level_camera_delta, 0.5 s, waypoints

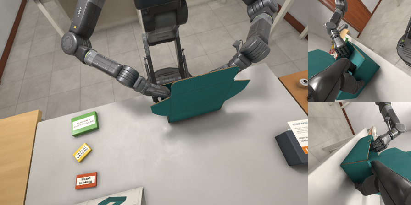R -31 641 324, 17 86 -48, 97 -6 24, 6, tips 15 37 124, 21 57 124, 4 58 124, -12 59 122, -27 60 109. L 190 624 390, -4 97 -26, 100 5 2, 3, tips 14 -36 124, 19 -56 125, 5 -53 125, -13 -51 121, -27 -52 109. Base. Camera 1467, -11 87 48, 99 12 0

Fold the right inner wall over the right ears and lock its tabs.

R500507501479501498495t500509497i500497499m500499500r500498499l500499500 L499500501500500500497t499471487i501516493m500510494r500501500l500500500 B500500500
